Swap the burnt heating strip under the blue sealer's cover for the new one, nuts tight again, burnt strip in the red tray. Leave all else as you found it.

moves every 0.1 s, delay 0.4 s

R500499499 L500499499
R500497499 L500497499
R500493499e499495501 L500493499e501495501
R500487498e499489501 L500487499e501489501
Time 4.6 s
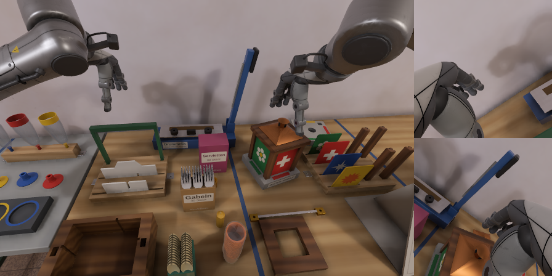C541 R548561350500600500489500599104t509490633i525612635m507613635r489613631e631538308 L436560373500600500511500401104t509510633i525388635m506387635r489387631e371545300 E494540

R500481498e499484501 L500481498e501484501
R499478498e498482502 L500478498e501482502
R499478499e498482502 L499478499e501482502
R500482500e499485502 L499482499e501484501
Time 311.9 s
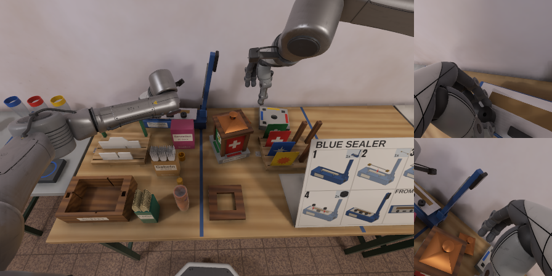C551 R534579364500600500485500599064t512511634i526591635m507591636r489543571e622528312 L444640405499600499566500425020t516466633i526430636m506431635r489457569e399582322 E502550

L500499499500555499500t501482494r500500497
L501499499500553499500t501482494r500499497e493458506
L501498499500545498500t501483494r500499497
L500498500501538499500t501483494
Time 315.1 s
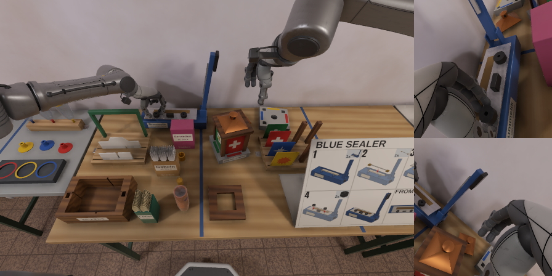C551 R534579364500600500485500599064t512511634i526591635m507591636r489543571e622528312 L443640405499600499427499432031t515473634i525425636m507426635r490457571e382560318 E502550

L500499500501448501500
L500499500501445501500
L501499500501444501500e539523518
L500500499500444502500
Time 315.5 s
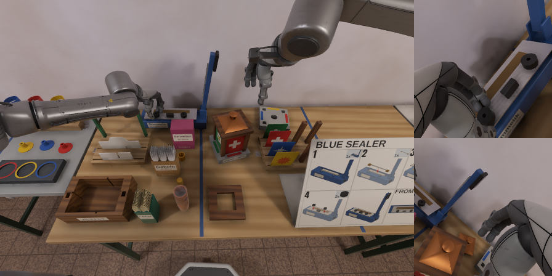C551 R534580365500600500485500599064t512511634i526591635m507591636r489543571e622528312 L444640405501600499489499401031t515473634i525425636m507426635r490457571e381571314 E502550

L500499499500445502500
L501499499500445502500e558515522
L501499499499446502500i500502500m500501500
L501498498499457502500t501496500i500505500m500504500
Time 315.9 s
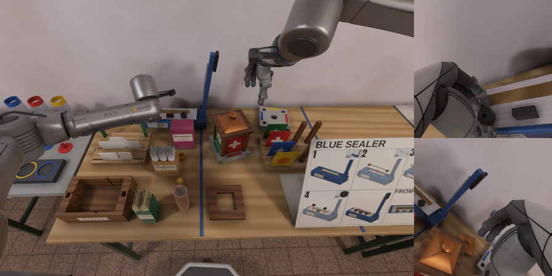C551 R534580365500600500485500599064t512511634i526591635m507591636r489543571e621528312 L444640405502600500557499418031t515473634i525425636m507426635r490457571e395581320 E502550

L500499497499474502500t501493501i500508500m500507501
L499499497499501501500t502490501i500510500m500510501
L499499497499526501500t501493500i500501500m500501500e475494495
L499500497500539500500t500494497i499504498m500503497r500500499
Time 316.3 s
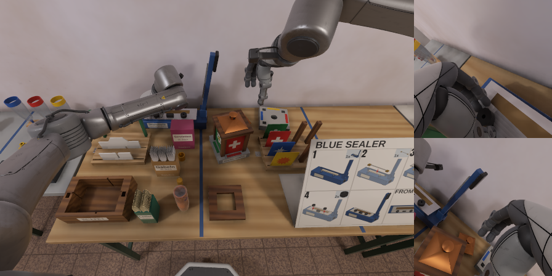C551 R534580364500600500485500599064t512511634i526591635m507591636r489543571e621528312 L444640405501600501597499477029t515472634i525427636m507427635r490457571e416587327 E502550

L499500498500542500500t501487495i499508497m500505496r500500497
L499499499500542500500t501482493i498512496m500508496
L500499499500541500500t501485495i499510497m500506497e464487487
L499499499500534500500t500495499i500502499m500503499r500500501
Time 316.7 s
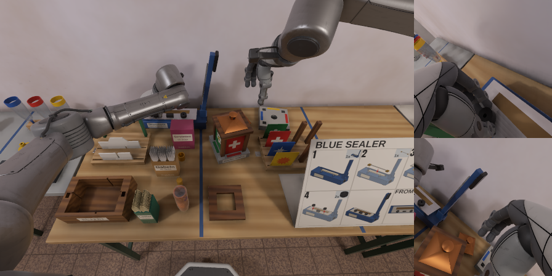C551 R534580364500600500485500599064t512511634i526591635m507591636r489543571e621528312 L444640405500600500589500454021t516467635i525430636m506431635r490457571e408585325 E502550

L498498498500525499500t500501500i500498500m500501500r500500502
L499498499500514499500t500501500i500498500m500499500
Lt500501500
Lt500501500i500499500m500498500
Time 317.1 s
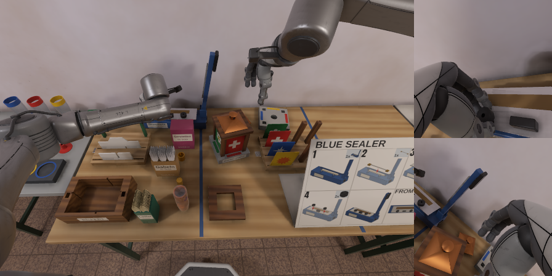C551 R534580364500600500485500599064t512511634i526591635m507591636r489543571e621528312 L444640405499600500550501414020t516467634i526431635m506431634r490457569e394580319 E502550

L500499499t500503500i500497500m500497500
Lt499507500i500494500m500494500
Li500494500m500494500r500500501
Li500497500m501496501
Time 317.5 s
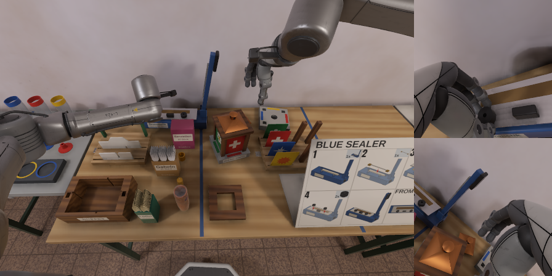C551 R534580364500600500485500599064t512511634i526591635m507591636r489543571e621528312 L444640405500600500539500408024t515469634i526429635m506430635r490457570e391579318 E502550

L499499499
hold
hold
hold
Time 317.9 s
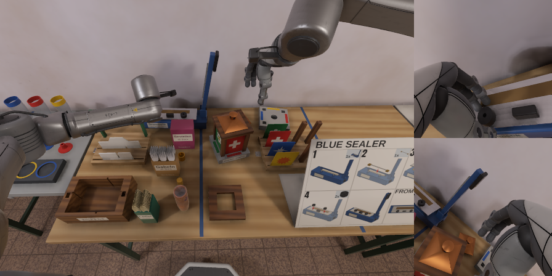C551 R534580364500600500485500599064t512511634i526591635m507591636r489543571e621528312 L444640405500600500539500408036t514476634i526422636m506423635r490457571e391579318 E502550

Lt501496500i500504500m500504500
Lt501493500i500507500m500507500
Lt502490501i500510500m500510500
Lt502490501i500510500m500510500
Lt501494500i500503500m500506500
Lt500496498i499503498m500502498
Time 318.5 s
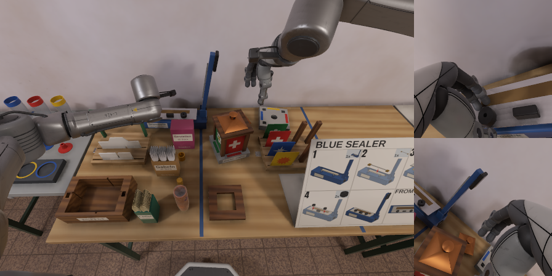C551 R534580364500600500485500599064t512511634i526591635m507591636r489543571e621528312 L444640405500600500539500408033t515474634i526425636m507425636r490457571e390579318 E502550

Lt501487495i498507497m499505496r500500498
Lt502480493i498511496m499509495r500500497
L500498499500507500500t502478493i498512497m499510496r500500497
L500498499500519500500t502479493r500500497
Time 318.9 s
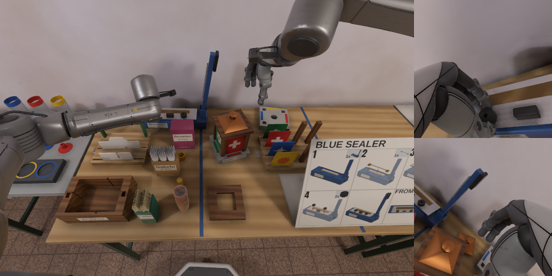C551 R534580364500600500485500599064t512511634i526591635m507591636r489543571e621528312 L444640405500600500539500408021t515468635i526431636m507432637r490457571e390579318 E502550

L500498499500526500500t501488497i499507498m500505498r500500499
L500498499500524500500t500499500i500501500m501500500r500500501
L500498499500518499500t500501500i500499500m501499500r500500502
Lt500501500m501498500
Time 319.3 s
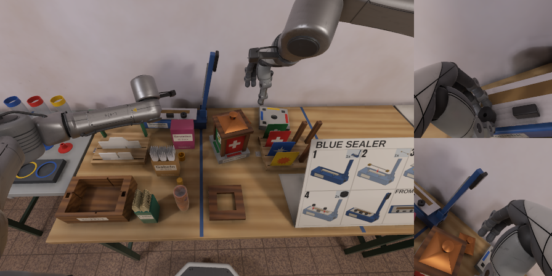C551 R534580364500600500485500599064t512511634i526591635m507591636r489543571e621528312 L444640405500600500532500405018t516467634i525431636m506434635r490457568e388578316 E502550

Li500500499m500498500
L501499499501501500500t500501500i500499500m500498500
L501499499t499504500i500496500m500495500
L500499499500500500500t499507499i500493500m500491500r500500501e502497503
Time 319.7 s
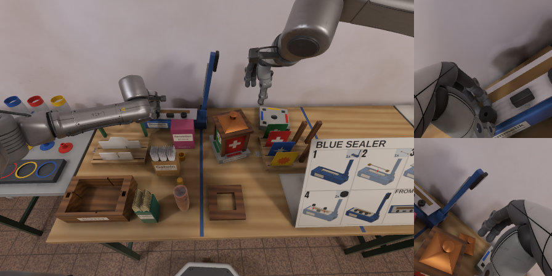C551 R534580365500600500485500599064t512511634i526591635m507591636r489543571e622528312 L444640405500600500503500400022t515469634i526429636m506433635r490457569e384576314 E502550

Lm500493500r500500502
Lt500503500i500497500
hold
L500494498t500502500i500497500m500497500
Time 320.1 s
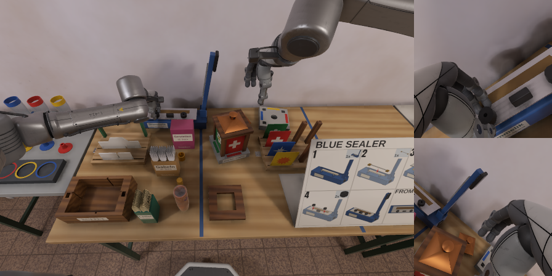C551 R534580364500600500485500599064t512511634i526591635m507591636r489543571e621528312 L444640405500600500501500400029t515472634i526427636m506428635r490457569e383575314 E502550

L500484498t499506500i500494500m500494500
L499474495500501500500t499509500i500491500m500491500
L497468489500504500500t498510500i500490500m500490500
L495468485500505500500
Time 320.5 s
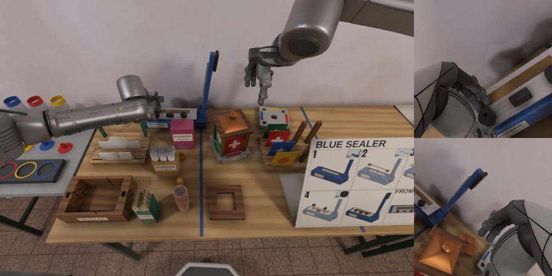C551 R534579364500600500485500599064t512511634i526591635m507591636r489543571e621528312 L444640405500600500501500400038t514477634i526422636m506422635r490457571e383574314 E502550

L495470484500505500500t499504500m500496500
L496473485499504500500
L496477488499504500500e491482496
L497483492500503500500
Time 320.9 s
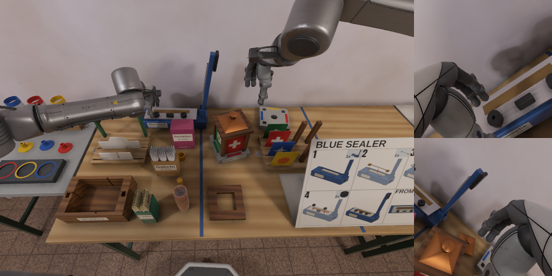C551 R534580364500600500485500599064t512511634i526591635m507591636r489543571e621528312 L443629402500600500498500400059t512487634i526411636m507411635r490457571e378568312 E502550

L499491495
hold
hold
hold
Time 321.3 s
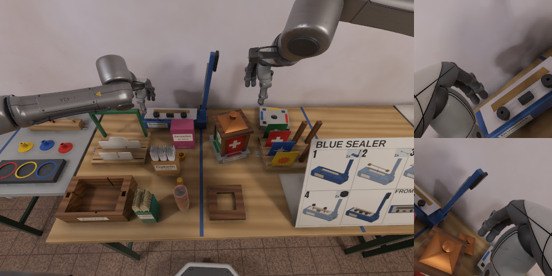C551 R534579365500600500485500599064t512511634i526591635m507591636r489543571e622528312 L441618397500600500492500400064t512489634i526410636m507409635r490457571e373560309 E502550

hold
L501499499
hold
L501499499
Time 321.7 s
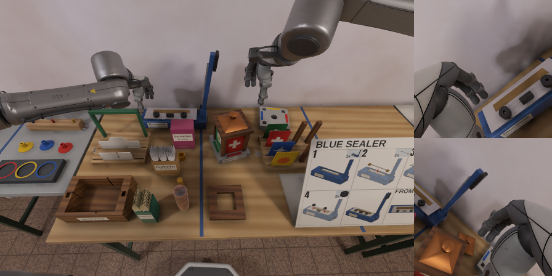C551 R534579365500600500485500599064t512511634i526591635m507591636r489543571e622528312 L441617396500600500491500400064t512489634i526410636m507409635r490457571e373560309 E502550

L501499499
hold
hold
hold
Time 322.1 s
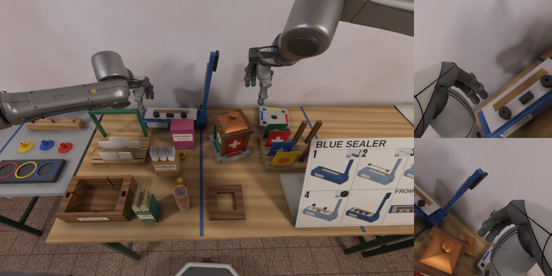C551 R534579365500600500485500599064t512511634i526591635m507591636r489543571e621528312 L441618396500600500491500400064t512489634i526410636m507409635r490457571e373560309 E502550

hold
hold
hold
hold
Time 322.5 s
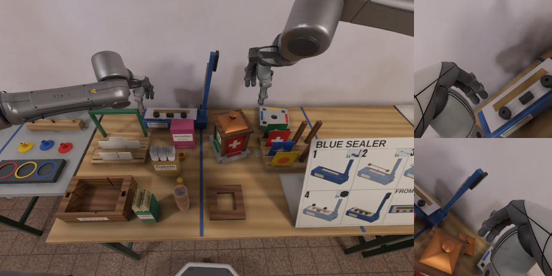C551 R534579365500600500485500599064t512511634i526591635m507591636r489543571e621528312 L441618396500600500491500400064t512489634i526410636m507409635r490457571e373560309 E502550

done
